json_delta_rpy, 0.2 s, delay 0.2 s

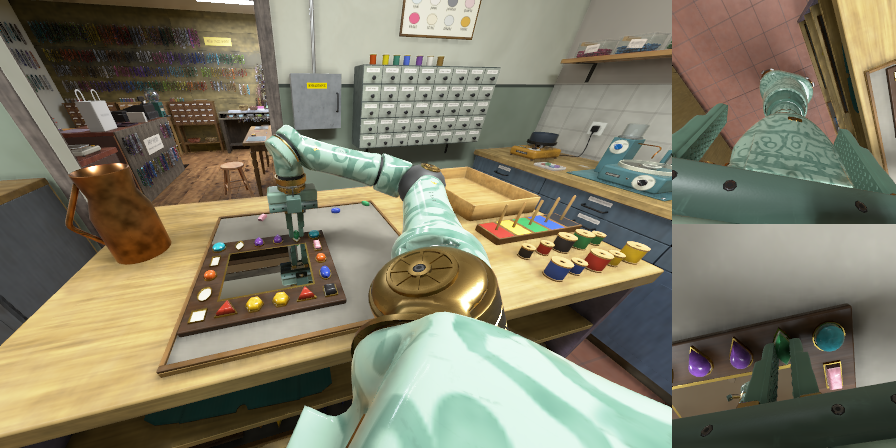R 370 -491 1107, 1 0 -100, -80 -59 -1, 14. L 337 90 1392, 0 0 -100, 0 -100 0, 110. Base. Head -68 32. Camera 90 -83 1427, 33 -79 -52, -92 -38 0

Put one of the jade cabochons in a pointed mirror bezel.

{"right": {"position": {"x": -0.4, "y": 0.1, "z": -0.4}, "grip": 0.00}}
